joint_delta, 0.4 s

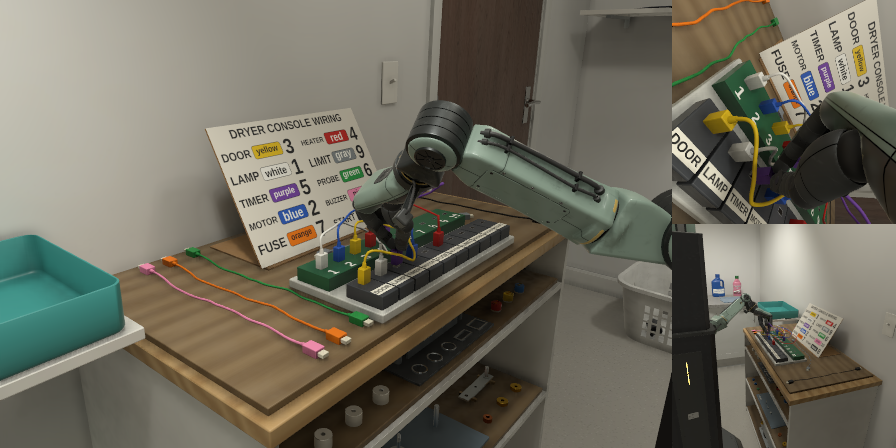R joints 60 17 99 -44 -92 13, 208 -533 950, -52 1 -85, -8 -100 4, 0, tips 18 48 148, 22 66 151, 8 54 77, -13 51 68. Torso joints 697. Base. Camera 949 -103 1267, -76 -57 -32, -60 80 0

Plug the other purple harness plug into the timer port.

R493479489480540538500t505532485i507466483m500500499r500500500 B500500500
